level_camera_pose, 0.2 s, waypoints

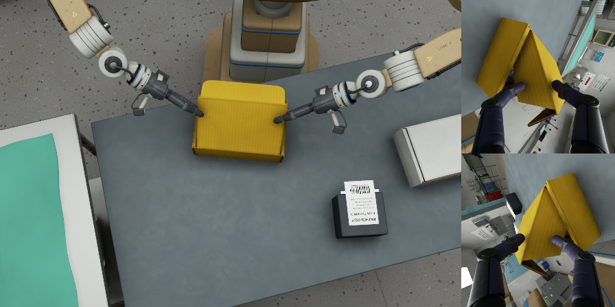R -90 1134 395, 79 51 -33, -30 79 53, 45, tips 0 -31 146, 0 31 147. L 136 1137 375, -82 55 -16, -44 -78 -45, 44, tips 0 31 146, 0 -30 146. Base. Camera 1280, 0 97 24, 100 0 0
R477784349579551467470579553045t500500500i500500500 L534784344418555484456422455044t500500500i500500500 B500500500

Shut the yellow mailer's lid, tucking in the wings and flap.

R474781349577556469471574561044i500499500 L534784344422561488448426458043t500498500
